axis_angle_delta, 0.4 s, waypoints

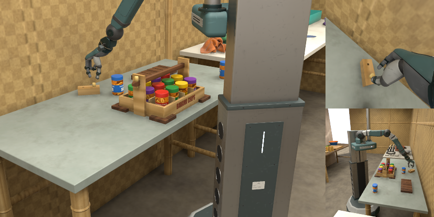R 421 594 86, -7 5 -100, 63 77 0, 16, tips 15 25 125, 16 69 125, 6 43 74. Base. Camera -1235 480 572, 92 -11 -37, -13 -99 -1

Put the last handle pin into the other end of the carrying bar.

position: 0.1 0.0 -3.7; rotation: 0.46 0.27 -0.85 0.4; gripper: 1.7; thumb: 0.0 0.0 0.0; index: 0.0 0.0 0.0; middle: 0.0 0.0 -0.1
base: 0.0 0.0 0.0
